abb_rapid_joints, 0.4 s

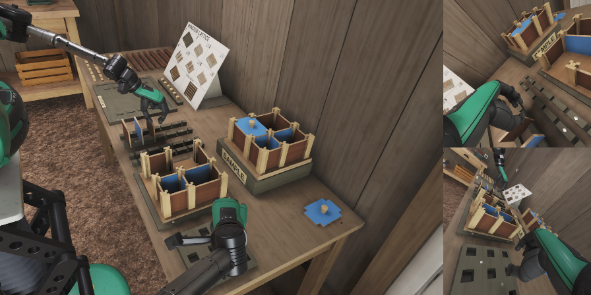R joints 30 75 -54 99 134 -35 -81, 442 -254 112, 18 30 -94, 46 82 35, 19, tips 15 23 125, 15 71 125, 6 43 74, -10 41 66, -21 39 59. L joints 55 73 -78 116 45 -43 45, 455 249 115, 1 -2 -100, -97 24 -2, 18, tips 15 -30 125, 24 -63 125, 7 -64 125, -10 -40 66, -21 -39 59. Torso joints 362. Base. Camera 190 -638 703, 42 67 -61, 87 -48 6
T_ROB_R: MoveAbsJ [30.3,74.6,-54.0,99.1,134.2,-34.6,-80.5], vmax, fine, tool0;
T_ROB_R: g_MoveTo 19.0;
T_ROB_R: Set_thumb [15.0,23.0,124.5];
T_ROB_R: Set_index [14.8,70.6,125.1];
T_ROB_R: Set_middle [5.9,43.4,74.3];
T_ROB_R: Set_ring [-10.1,40.7,65.6];
T_ROB_R: Set_little [-21.2,39.5,59.3];
T_ROB_L: MoveAbsJ [55.4,73.2,-77.7,116.1,44.5,-43.5,44.8], vmax, fine, tool0;
T_ROB_L: g_MoveTo 18.2;
T_ROB_L: Set_thumb [14.8,-30.3,124.5];
T_ROB_L: Set_index [24.3,-63.5,125.2];
T_ROB_L: Set_middle [6.7,-63.5,125.3];
T_ROB_L: Set_ring [-9.8,-40.0,65.9];
T_ROB_L: Set_little [-21.4,-39.4,59.2];
Set_torso [362.1];
Set_base [0.0,0.0,0.0];

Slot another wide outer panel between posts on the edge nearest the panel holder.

T_ROB_R: g_MoveTo 19.3;
T_ROB_R: Set_thumb [15.1,23.1,124.5];
T_ROB_R: Set_index [14.7,70.6,125.4];
T_ROB_R: Set_middle [5.7,43.6,74.6];
T_ROB_R: Set_little [-21.6,39.5,58.8];
T_ROB_L: MoveAbsJ [52.4,78.1,-76.3,116.1,40.0,-44.8,55.9], vmax, fine, tool0;
T_ROB_L: g_MoveTo 18.1;
T_ROB_L: Set_thumb [14.6,-30.4,124.5];
T_ROB_L: Set_index [24.2,-63.5,125.1];
T_ROB_L: Set_middle [6.7,-63.6,125.3];
T_ROB_L: Set_ring [-9.8,-40.0,65.6];
T_ROB_L: Set_little [-20.8,-39.5,59.3];
